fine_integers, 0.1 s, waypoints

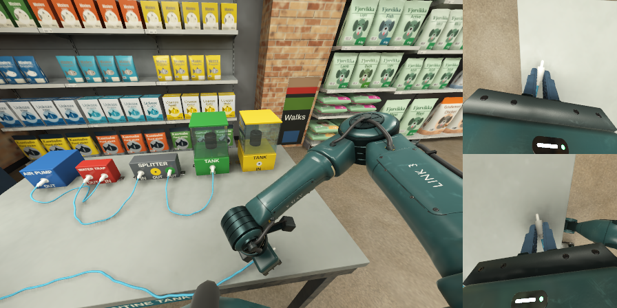R 301 -133 29, 13 -40 -91, -95 -31 0, 13. L 298 705 43, 10 42 -90, 97 -24 -1, 13. Base. Camera 117 -11 495, 82 -11 -56, -13 -99 0
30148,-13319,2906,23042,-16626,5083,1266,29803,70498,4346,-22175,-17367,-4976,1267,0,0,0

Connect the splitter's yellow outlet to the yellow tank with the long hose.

31621,-13419,3538,24165,-15284,5333,6,31631,66501,5536,-23795,-15646,-5260,28,2,-24,-1
